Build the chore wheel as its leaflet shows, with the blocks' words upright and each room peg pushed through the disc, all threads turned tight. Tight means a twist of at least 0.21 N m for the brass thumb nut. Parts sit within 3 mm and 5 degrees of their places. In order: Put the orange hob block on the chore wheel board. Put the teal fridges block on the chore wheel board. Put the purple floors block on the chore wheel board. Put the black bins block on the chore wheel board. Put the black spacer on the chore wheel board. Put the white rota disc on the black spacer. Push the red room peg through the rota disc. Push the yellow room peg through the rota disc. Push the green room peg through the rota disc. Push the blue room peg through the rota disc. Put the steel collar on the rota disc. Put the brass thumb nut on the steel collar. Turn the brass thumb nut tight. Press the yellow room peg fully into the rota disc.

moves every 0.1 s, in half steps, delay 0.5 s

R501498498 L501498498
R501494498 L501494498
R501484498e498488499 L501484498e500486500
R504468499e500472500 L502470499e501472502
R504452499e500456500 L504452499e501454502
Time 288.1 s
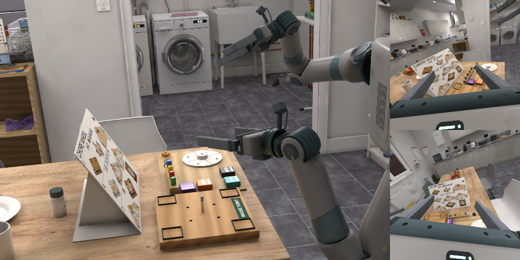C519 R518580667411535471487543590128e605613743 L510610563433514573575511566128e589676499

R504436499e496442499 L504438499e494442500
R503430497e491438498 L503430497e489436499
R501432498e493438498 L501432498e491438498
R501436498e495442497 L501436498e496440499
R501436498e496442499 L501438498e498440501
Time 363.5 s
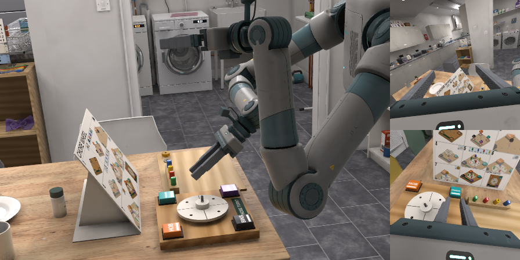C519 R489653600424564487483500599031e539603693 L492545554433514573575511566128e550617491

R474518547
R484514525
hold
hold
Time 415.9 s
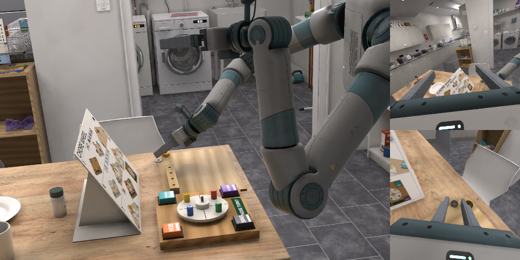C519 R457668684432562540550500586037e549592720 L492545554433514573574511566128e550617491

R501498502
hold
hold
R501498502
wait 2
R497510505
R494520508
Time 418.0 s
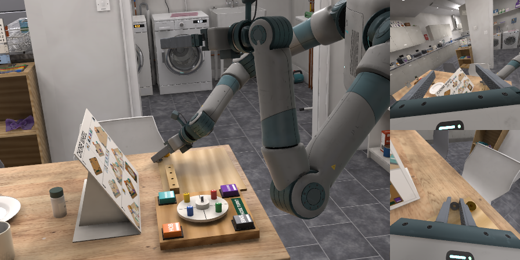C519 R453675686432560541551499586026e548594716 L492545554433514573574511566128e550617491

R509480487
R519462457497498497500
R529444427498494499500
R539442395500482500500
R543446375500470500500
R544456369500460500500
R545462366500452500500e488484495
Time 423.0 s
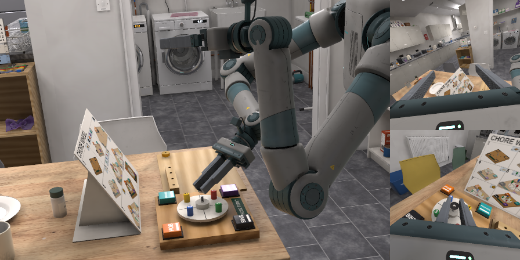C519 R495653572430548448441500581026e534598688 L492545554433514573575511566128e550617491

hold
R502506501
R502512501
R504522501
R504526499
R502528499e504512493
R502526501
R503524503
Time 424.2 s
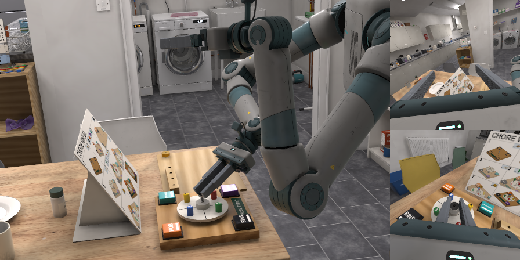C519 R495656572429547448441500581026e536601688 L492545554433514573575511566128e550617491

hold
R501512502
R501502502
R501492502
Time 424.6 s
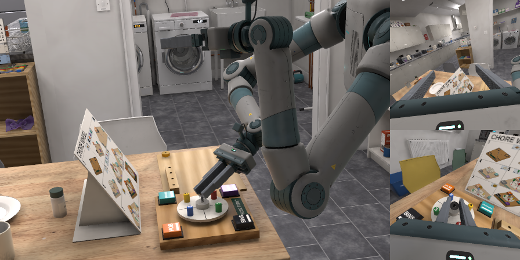C519 R495657572428546447441500580026e536601688 L492545554433514573575511566128e550617491

R501482502
R501474502
R502470501
hold
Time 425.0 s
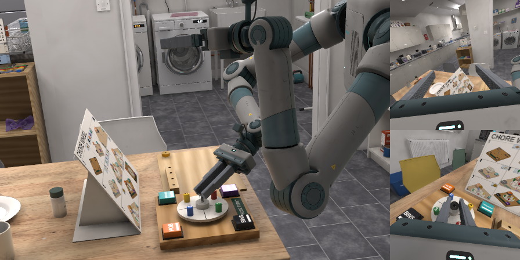C519 R495657572429546447441500580026e536601688 L492545554433514573574511566128e550617491

R502488501
hold
hold
hold
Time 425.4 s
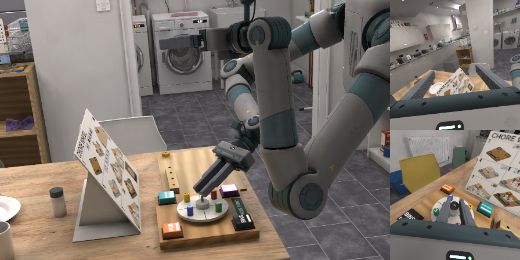C519 R495655572429548448441500581026e535599688 L492545554433514573574511566128e550617491

R502498501
hold
hold
hold
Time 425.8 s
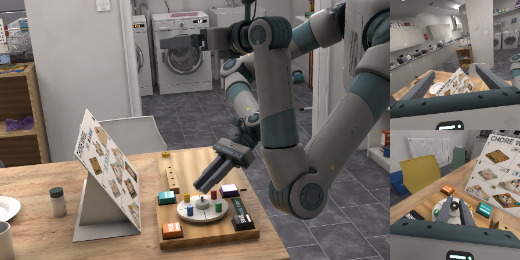C519 R495653572430548448441500581026e534598688 L492545554433514573574511566128e550617490

hold
R500500500506500492500
R499502498512500484500
R498504499517500479500
R499506498516500477500
R499504498512500482500
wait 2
R502498501
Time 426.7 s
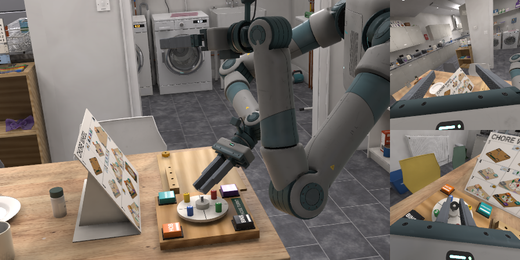C519 R495653572431551449441500581026e533596687 L492545554433514573574511566128e550617491

hold
hold
hold
hold
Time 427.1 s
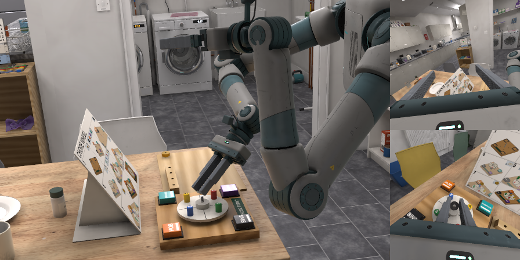C519 R494655571437562453441501581026e529589684 L492545554433514573574511566128e550617491

hold
R501500504
R501506504
R501510504
R501512502
R502512501
R502512501
hold
R502504501
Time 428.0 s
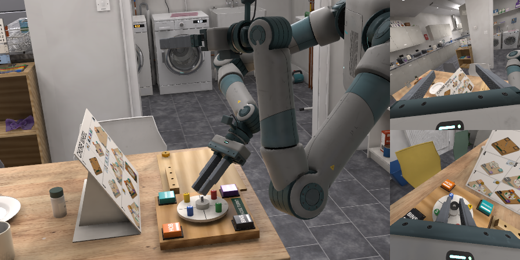C519 R494655571437562453441501581026e529589684 L492545554433514573574511566128e550617491

hold
hold
R503508503
R503516503
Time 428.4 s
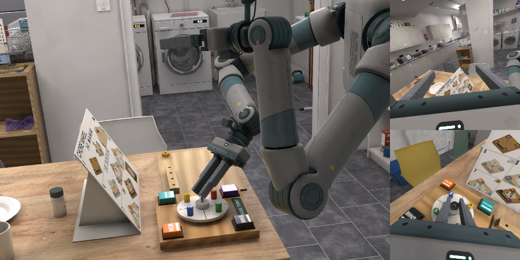C519 R494657572437562453441501581026e529590684 L492545554433514573574511566128e550617491

R503520503
R503520503
hold
hold
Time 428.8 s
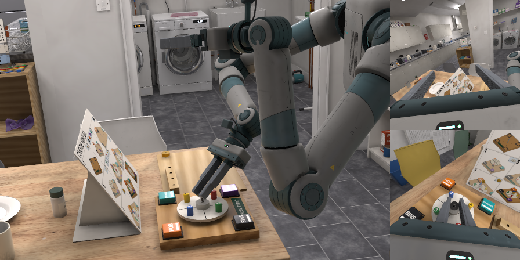C519 R494658571437562453441501581026e530591684 L492545554433514573574511566128e550617490

hold
hold
R503500503500500500511
hold
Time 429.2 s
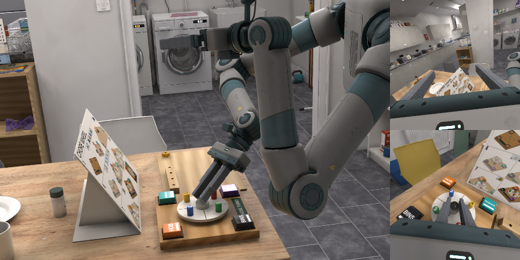C519 R494661571437562453441501581026e530593684 L492545554433514573574511566128e550617490

hold
hold
R506490505
R511472509
R513454530
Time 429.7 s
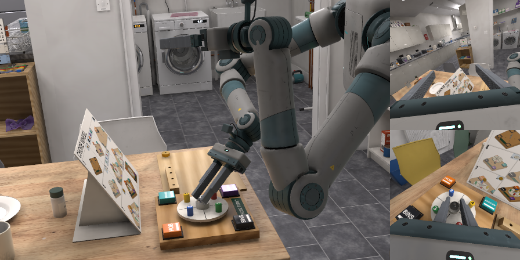C519 R494661571437562453441501581037e531593683 L492545554433514573574511566128e550617491

R510442557500502500500
R500444594503506495500
R487454622507510490500
R475468645513518482500
R467482653517524472500
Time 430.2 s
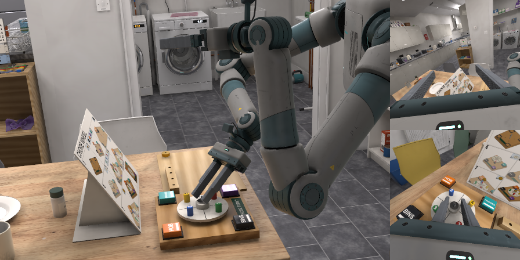C519 R495660572437562453441501581037e531593684 L492545554433514573575511566128e550617491

R464492658520528467503
R462500659521532463500
R462504659520532461500
R462508659518534460500
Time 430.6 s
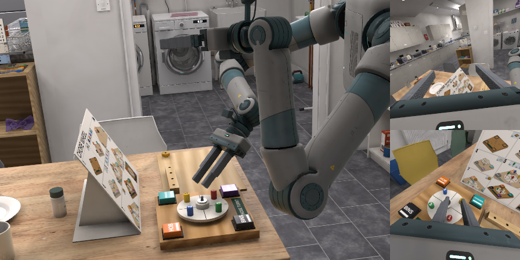C519 R495652583437564455443501582037e531585694 L492545554433514573575511566128e550617491

R462508657515534458500
R461510655513534459500
R461512653513532457500
R463516652511532457500
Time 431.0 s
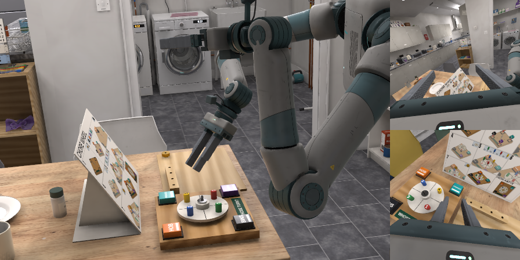C519 R489650607443577470455501589040e533571707 L492545554433514573575511566128e550617491

R462516650508532456500
R461518648506534457500e507486510
R463520646502534458500
R461522646501532460500
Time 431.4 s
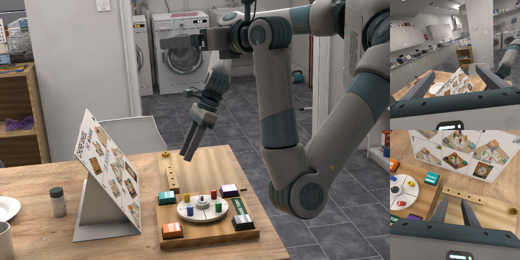C519 R483652632457589487471500596040e536559715 L492545554433514573574511566128e550617491

R460526643501526466500
R459528639500518477500e492530488
R459532626500512485500
R463534610
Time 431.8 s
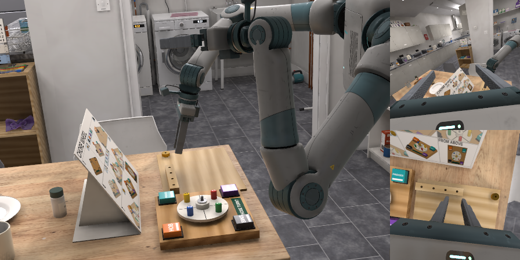C519 R476655656478597497488500599040e538555719 L492545554433514573574511566128e550617490

R470532585
R480530560
R489522534
R497514518
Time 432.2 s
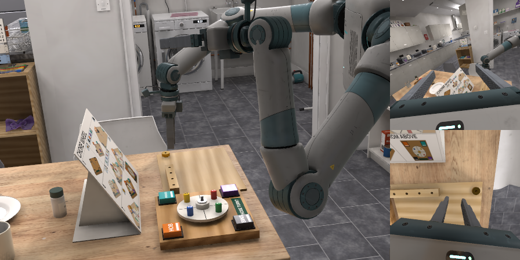C519 R469659678497600500504500600040e538558719 L492545554433514573574511566128e550617490

R500506506
hold
hold
hold
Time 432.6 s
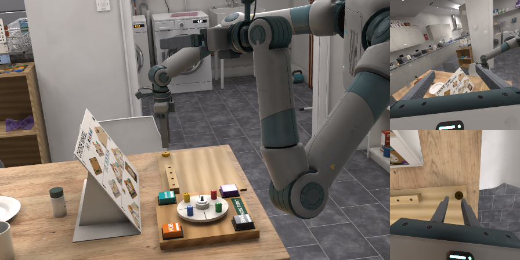C519 R464665693501600499507501600040e538562718 L492545554433514573574511566128e550617491

hold
hold
R503496497
hold
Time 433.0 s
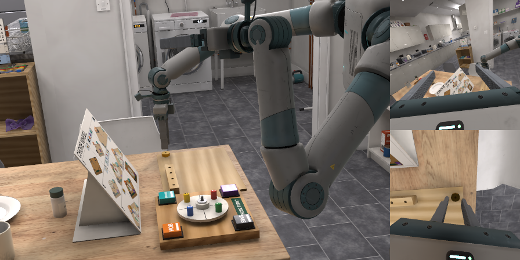C519 R463667695500600500506500600040e538564718 L492545554433514573574511566128e550617491

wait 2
R500510500
R499524502
R499538502
R499544502
R501542502
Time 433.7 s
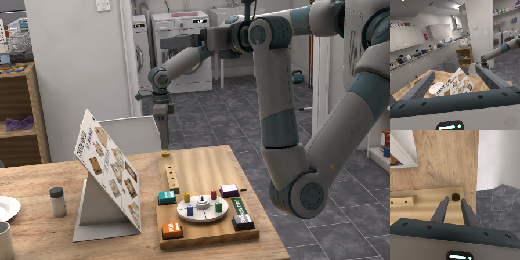C519 R463667695500600500506500600040e538564718 L492545554433514573575511566128e550617491

R500532500
R502520499
hold
hold
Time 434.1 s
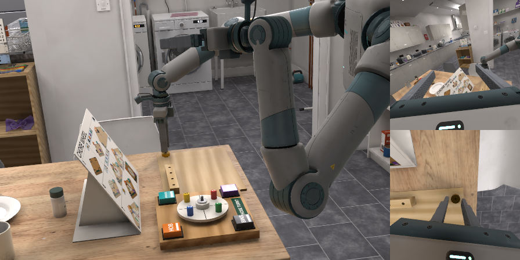C519 R463670695500600500506500600040e537566716 L492545554433514573574511566128e550617491

hold
R502498499501500502461
hold
hold
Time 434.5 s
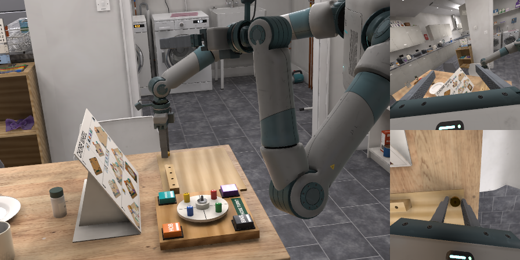C519 R462676695500600500506500600040e537570714 L492545554433514573574511566128e550617491

hold
hold
hold
R505486494
R506474486e494484500
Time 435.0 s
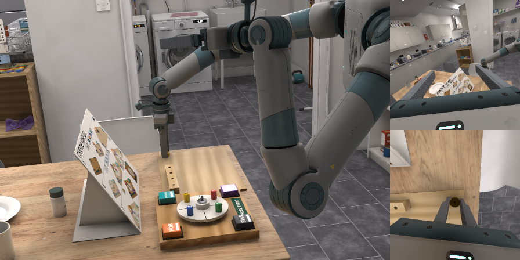C519 R462676695500600500506500600030e537571714 L492545554433514573574511566128e550617491

R515464456500498500500e491472498
R522460425500496500500e488468493
R534462393499488498500e485468485
R538462371499480498500e481472476
R543466359499470498500e476476467
R544468354500462500500e471478458
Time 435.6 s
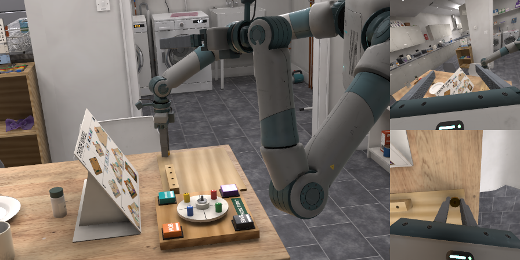C519 R463674694499600500506500600030e537570715 L492545554433514573575511566128e550617491

R545470352500456500500e469482451
R545470352500454500500e467484443
R545472352499452498500e464486433
R545472352499452498500
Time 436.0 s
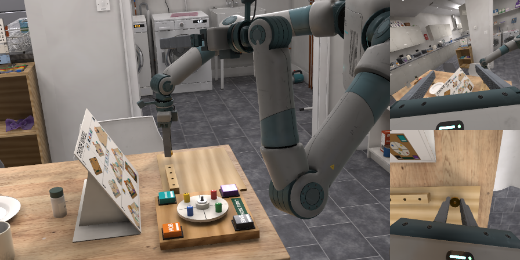C519 R467669678500600500500500600030e536564714 L492545554433514573574511566128e550617491

R545474352499452498500
R545476352500454500500
R545476352498454501500e466496412
R545476352498454501500e466494402
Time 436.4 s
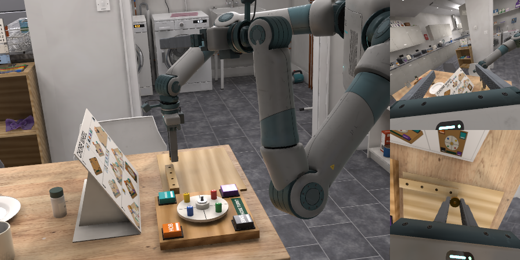C519 R473665656499600501477499597030e531560708 L492545554433514573575511566128e550617491

R545478352498452501500e468494397
R545478352498452501500e470498390
R545480352498454501500e476500388
R545480352498460501500e481504383
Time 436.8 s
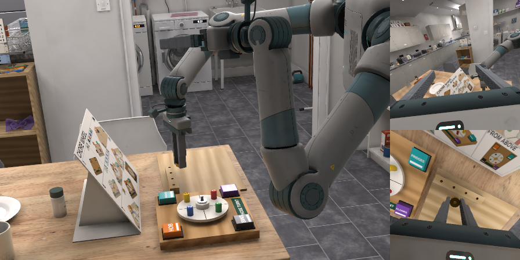C519 R480661633500600501453499588030e526558697 L492545554433514573574511566128e550617491

R543484354500470500500e486506379 Le501502504
R543486361500480500500e490510378
R537492377e495512389
R532494395498494501500e499512409
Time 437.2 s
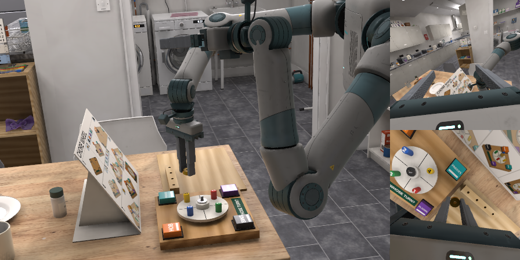C519 R486658609500600500432500574030e521557682 L492545554433514573574511566128e550617490

R525502422e502514427
R518506447
R511504472
R507502488
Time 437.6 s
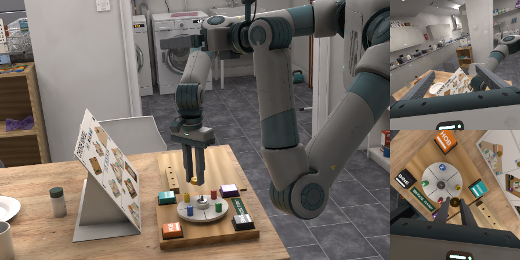C519 R493656587500600501421500562030e518557664 L492545554433514573574511566128e550617491

hold
hold
hold
R502498501
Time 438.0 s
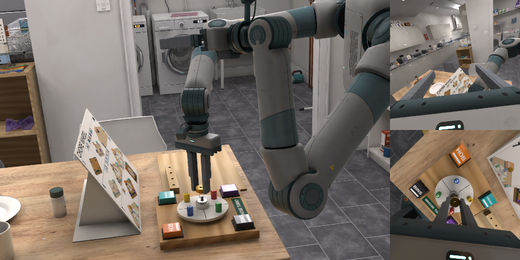C519 R496656574500600500420500560030e518558651 L492545554433514573575511566128e550617491

hold
R503498503
hold
R502498506
R501498504
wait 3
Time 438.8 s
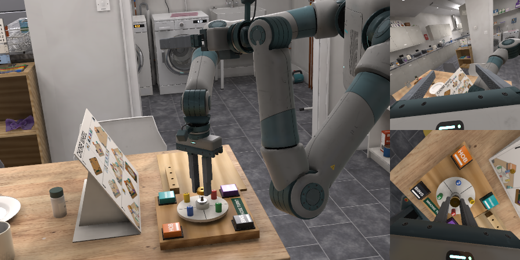C519 R497657573500600500420500560030e518559650 L492545554433514573574511566128e550617491

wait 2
R501506502
R501514504
R501520504
R501520502500508500500
R502514501500546500500
R502508501500592500500e501510496
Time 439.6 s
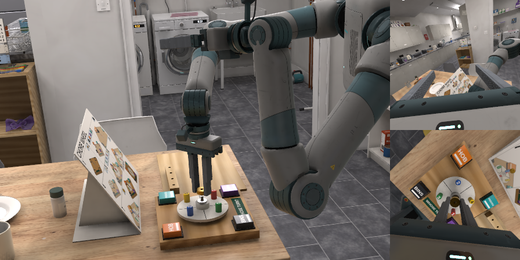C519 R496657573500600500420500560030e518559650 L492545554433514573574511566128e550617491

R502502501500628500500e500508494
R502498501500646500500
R502498501500652500500e500508494
R502498501500656500500
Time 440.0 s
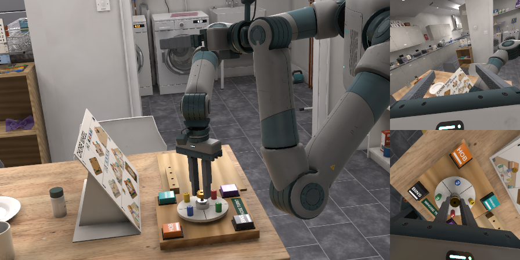C519 R496660574500600500421500562030e519561650 L492545554433514573574511566128e550617491

R502498501500656500500e499504498
R502498501500656500500
R502498501500656500500e500506492
R502498499500658500500
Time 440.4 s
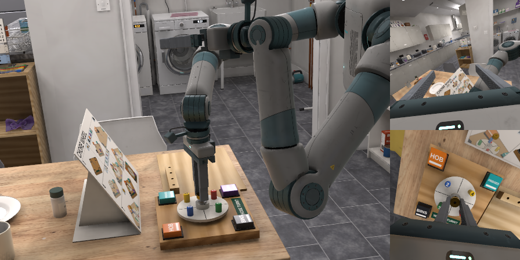C519 R496661574500600500475500597029e519562650 L492545554433514573575511566128e550617491

R502498499500658500500e501506496
R502498499499652498500
R502498499499626498500
R502498499499594498500e500504494
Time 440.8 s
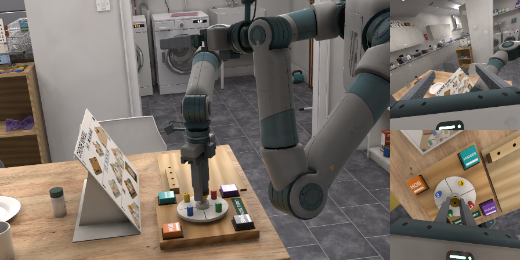C519 R496661574499600500554500584029e519563650 L492545554433514573574511566128e550617491

R502498499499570498500
R502498499499558498500
R502498499500554500500
R502498499500558500500
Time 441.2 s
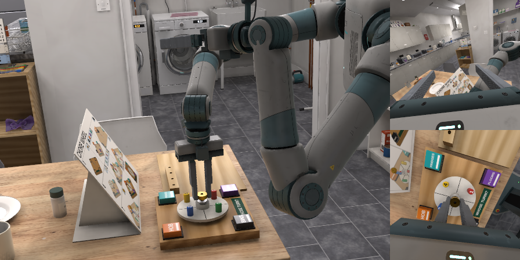C519 R496661574499600500599501516029e519563650 L492545554433514573574511566128e550617491

R502498499499584498500e501506496
R502498499499614498500
R500498500499638498500
R500498500500648500500e501510498
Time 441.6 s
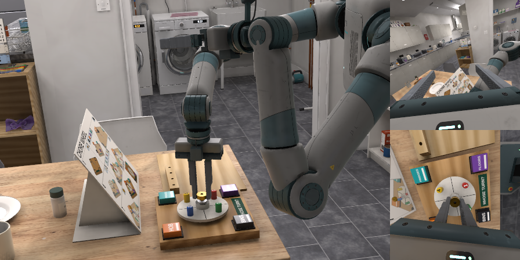C519 R496661574499600500597501476029e519563650 L492545554433514573575511566128e550617491

R500498500500654500500
R500498500500656500500e501506498
R500498500500656500500
R500498500500656500500e501508498
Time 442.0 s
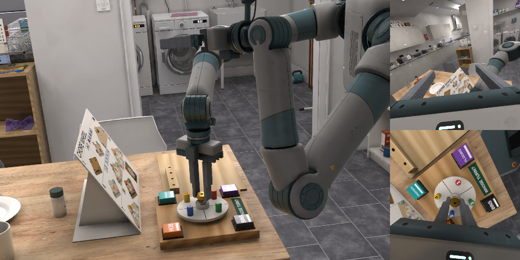C519 R497661574499600500576501435029e519563650 L492545554433514573574511566128e550617491

R500498500500656500500
R501498502500658500500e501512498
R501500502500658500500
R501500502500650500500e501510498
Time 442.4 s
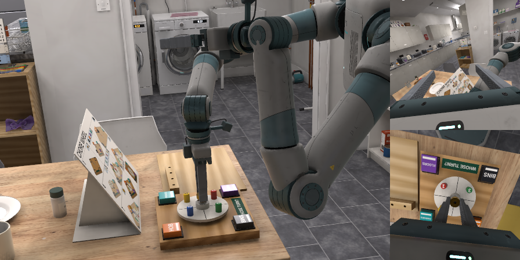C519 R497661574500600501505501400029e519565650 L492545554433514573574511566128e550617491

R501498502500610500500
R501498502500564500500
hold
hold
